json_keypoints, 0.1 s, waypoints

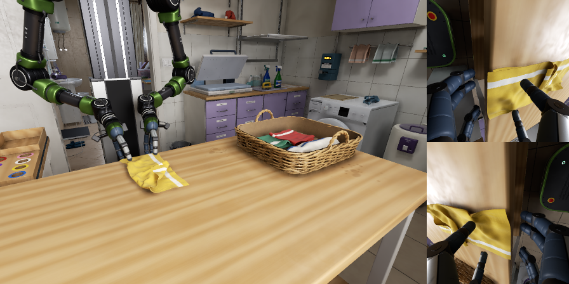R 345 -71 891, 43 19 -88, -90 0 -44, 78, tips 0 -48 145, 12 47 146, -12 47 146. L 340 30 890, 43 -16 -89, 90 0 44, 78, tips 0 48 146, 12 -47 147, -12 -47 147. Base. Camera 1187 -195 1263, -79 49 -36, 53 85 0
{"right": {"points": [293.1, -93.8, 996.5, 388.8, -70.8, 912.2, 301.1, -70.6, 869.3], "thumb": [0.0, -48.1, 145.3], "index": [11.5, 46.6, 146.4], "middle": [-11.5, 46.7, 146.4]}, "left": {"points": [288.3, 49.3, 996.5, 384.3, 30.0, 911.6, 296.3, 30.0, 868.6], "thumb": [0.0, 48.2, 145.5], "index": [11.5, -46.8, 146.5], "middle": [-11.5, -46.9, 146.5]}, "base": [0.0, 0.0, 0.000]}

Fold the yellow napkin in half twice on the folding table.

{"right": {"points": [293.9, -93.7, 997.5, 389.2, -70.8, 912.7, 300.9, -70.5, 870.2], "thumb": [0.0, -48.3, 145.3], "index": [11.5, 46.9, 146.4], "middle": [-11.5, 46.9, 146.1]}, "left": {"points": [289.1, 49.1, 996.3, 384.4, 30.0, 910.5, 295.9, 29.9, 868.2], "thumb": [0.0, 48.5, 145.5], "middle": [-11.5, -46.6, 146.4]}, "base": [0.5, 0.0, 0.000]}
